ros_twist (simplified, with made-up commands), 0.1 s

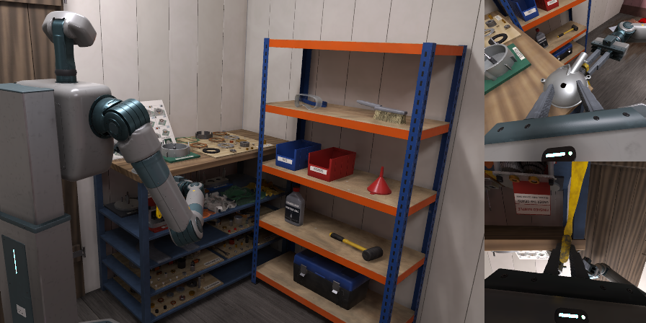R 557 70 841, 19 98 -4, -97 20 12, 21. L 560 190 905, 49 -58 -65, -78 -63 -2, 58. Base. Camera -823 -1152 1470, 84 47 -28, 50 -86 4

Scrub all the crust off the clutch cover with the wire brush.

right_twist: {linear: {x: -0.068, y: 0.019, z: 0.010}, angular: {x: 0.00, y: 0.00, z: 0.00}}
right_gripper: {position: 0.000}
left_twist: {linear: {x: 0.000, y: 0.000, z: 0.000}, angular: {x: 0.00, y: 0.00, z: 0.00}}
left_gripper: {position: 0.058}
cmd_vel: {linear: {x: 0.000, y: 0.000}, angular: {z: 0.00}}
